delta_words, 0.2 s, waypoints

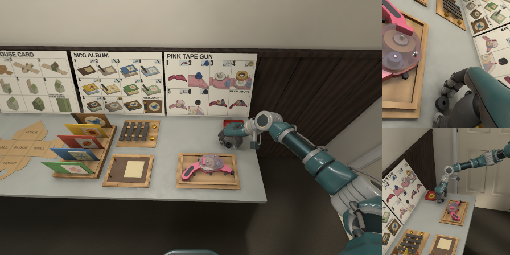R 168 669 426, -1 100 -1, -90 0 43, 35, tips 15 22 124, 23 73 125, 6 73 125, -10 41 65, -21 40 59. Base. Head 0 52. Camera 684, 0 79 61, 100 0 0

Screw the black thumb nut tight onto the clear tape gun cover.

R down 1 open 3t500498500i500501500m501501500r501500501l500499500 B500500500
